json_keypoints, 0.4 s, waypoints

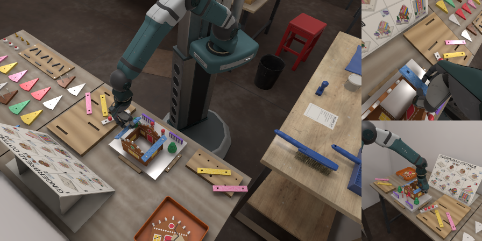R 207 -548 104, 55 22 -80, -72 -36 -59, 9, tips 17 30 106, 18 63 107, 7 45 63. Base. Camera 788 -723 941, -49 36 -79, 52 85 7
{"arm": {"points": [140.5, -574.0, 200.7, 217.5, -542.7, 112.9, 196.3, -553.3, 95.5], "thumb": [17.3, 29.8, 106.3], "index": [18.1, 63.3, 107.5], "middle": [6.6, 45.1, 62.9]}, "base": [0.0, 0.0, 0.000]}

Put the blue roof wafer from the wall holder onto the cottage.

{"arm": {"points": [143.7, -573.0, 196.0, 217.3, -543.4, 105.4, 202.9, -550.6, 93.5], "thumb": [17.4, 33.6, 104.1], "index": [19.1, 57.0, 104.9], "middle": [6.6, 45.1, 62.8]}, "base": [0.1, 0.0, 0.000]}
